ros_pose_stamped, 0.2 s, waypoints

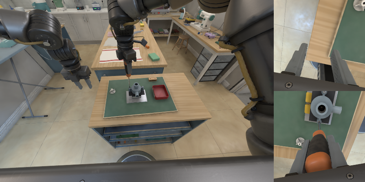R 539 28 264, 0 -1 -100, -90 -44 0, 29. L 490 272 193, 0 0 -100, 6 -100 0, 43. Base. Head -2 50. Camera 127 -3 568, 65 -3 -76, -4 -100 0
right_pose: {position: {x: 0.5390, y: 0.0275, z: 0.2638}, orientation: {x: 0.849, y: -0.529, z: 0.005, w: 0.004}}
right_gripper: {position: 0.0288}
left_pose: {position: {x: 0.4895, y: 0.2718, z: 0.1934}, orientation: {x: -1.000, y: -0.029, z: 0.001, w: 0.001}}
left_gripper: {position: 0.0426}
base: {forward: 0.0000, left: 0.0000, turn_left: 0.000}
head: {pan: -0.041, tilt: 0.868}

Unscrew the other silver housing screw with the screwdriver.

right_pose: {position: {x: 0.5393, y: 0.0277, z: 0.2686}, orientation: {x: 0.791, y: -0.611, z: 0.004, w: 0.005}}
right_gripper: {position: 0.0001}
left_pose: {position: {x: 0.4900, y: 0.2718, z: 0.1932}, orientation: {x: -1.000, y: -0.029, z: 0.001, w: 0.001}}
